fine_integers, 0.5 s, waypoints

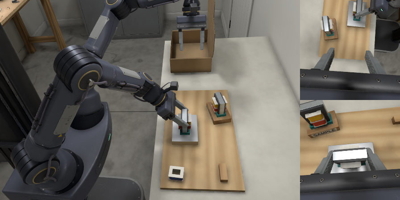R 487 106 97, 66 3 -75, 5 -100 0, 68. L 507 328 266, 3 -47 -88, -100 -5 0, 68. Camera 534 -593 850, -18 71 -68, 98 14 -11
48708,10577,9702,-29171,-683,-11108,6812,50677,32754,26596,19996,-19076,5026,6829

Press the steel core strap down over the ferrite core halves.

48711,10595,9633,-29183,-685,-11100,8642,50669,32748,26564,19992,-19079,5026,6829
